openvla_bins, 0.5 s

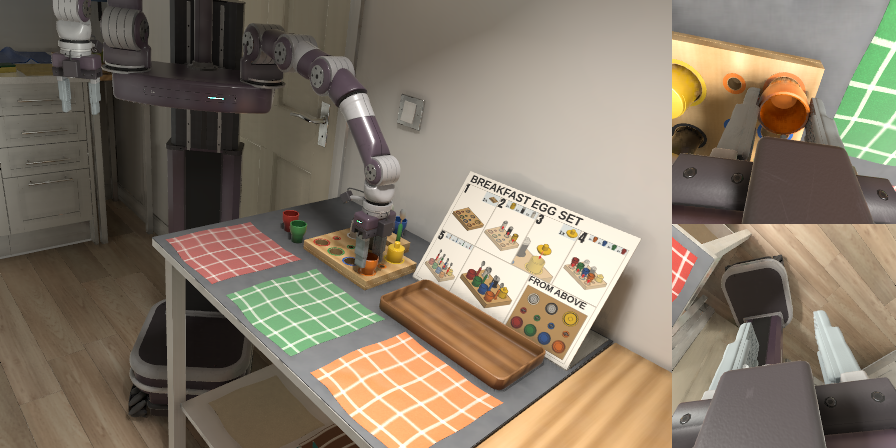R -607 -278 1300, -11 90 42, -99 -7 -10, 55. L 79 83 1309, -11 90 42, -75 20 -63, 45. Base. Camera 1474, 11 -90 -42

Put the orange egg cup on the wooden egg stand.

128 128 128 128 128 128 150 127 130 129 128 128 128 95 128 128 128
